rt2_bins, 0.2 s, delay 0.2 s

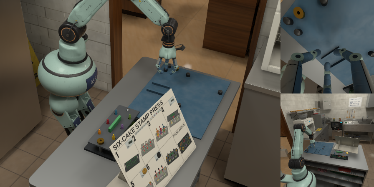R 503 21 93, 0 -1 -100, 23 -97 1, 40, tips 0 -28 146, 24 14 146, -24 14 147. Base. Camera 859 -1611 1211, -23 76 -61, 95 30 2

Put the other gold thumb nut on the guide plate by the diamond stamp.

0 136 160 121 128 128 149 182 128 128 128 128 128 128 128 128 128 128 128 128
